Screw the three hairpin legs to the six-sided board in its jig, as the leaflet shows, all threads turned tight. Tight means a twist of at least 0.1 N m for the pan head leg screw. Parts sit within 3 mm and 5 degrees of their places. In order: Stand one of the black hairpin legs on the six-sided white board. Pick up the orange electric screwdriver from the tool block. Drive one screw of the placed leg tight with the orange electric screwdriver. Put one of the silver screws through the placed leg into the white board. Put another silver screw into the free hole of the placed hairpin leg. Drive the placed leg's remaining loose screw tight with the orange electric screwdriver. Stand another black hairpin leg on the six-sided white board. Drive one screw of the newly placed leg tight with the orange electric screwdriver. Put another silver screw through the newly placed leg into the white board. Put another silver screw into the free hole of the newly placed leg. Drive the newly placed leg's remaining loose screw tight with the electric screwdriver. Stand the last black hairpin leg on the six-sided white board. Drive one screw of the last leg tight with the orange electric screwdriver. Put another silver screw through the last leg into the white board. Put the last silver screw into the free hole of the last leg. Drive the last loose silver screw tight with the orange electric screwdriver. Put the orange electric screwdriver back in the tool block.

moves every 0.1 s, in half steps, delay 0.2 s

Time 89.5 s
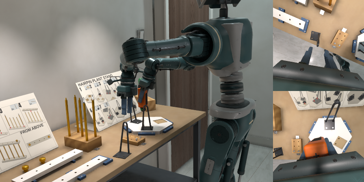C514 R506624683473595514543499590042e576579724 L487619613493599486545515588040e500540550

hold
hold
hold
R498518500
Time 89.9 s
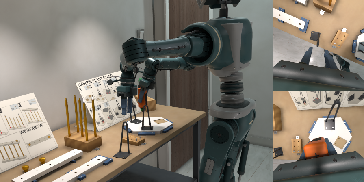C514 R506624683473595514543499590042e576579724 L487619613493599486545515588040e500540550

hold
hold
R500518500
hold
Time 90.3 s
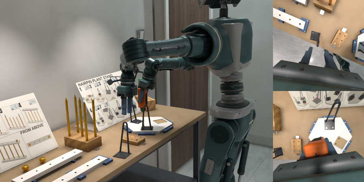C514 R506624683473595514543499590042e576579724 L487619613493599486545515588040e500540550

hold
R498518500
hold
hold
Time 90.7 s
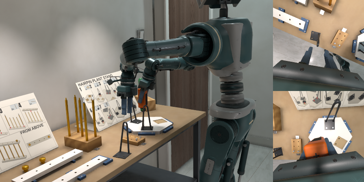C514 R506624683473595514543499590042e576579724 L487619613493599486545515588040e500540550

R500518500
hold
hold
R498518500
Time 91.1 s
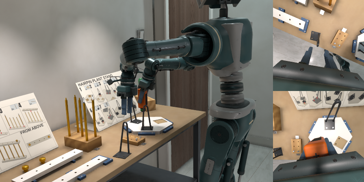C514 R506625683473595514543499590042e576579724 L487619613493599486545515588040e500540550

hold
hold
hold
hold
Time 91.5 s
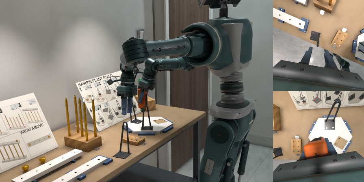C514 R506625683473595514543499590042e576579724 L487619613493599486545515588040e500540550

hold
hold
hold
hold
